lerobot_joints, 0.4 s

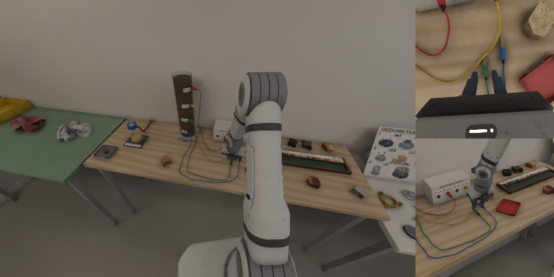R joints 6 38 117 -27 10 43, 587 -78 51, 27 -11 -96, -39 -92 0, 30. Torso joints 497. Camera 6 139 755, 73 -10 -67, -13 -99 0
{"j1.pos": 6.5, "j2.pos": 37.7, "j3.pos": 116.5, "j4.pos": -27.2, "j5.pos": 10.5, "j6.pos": 42.8, "grip.pos": 27, "t1.pos": 497.2}

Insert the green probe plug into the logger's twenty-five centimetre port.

{"j1.pos": 6.6, "j2.pos": 41.4, "j3.pos": 116.3, "j4.pos": -37.8, "j5.pos": 7.8, "j6.pos": 53.4, "grip.pos": 20, "t1.pos": 497.2}
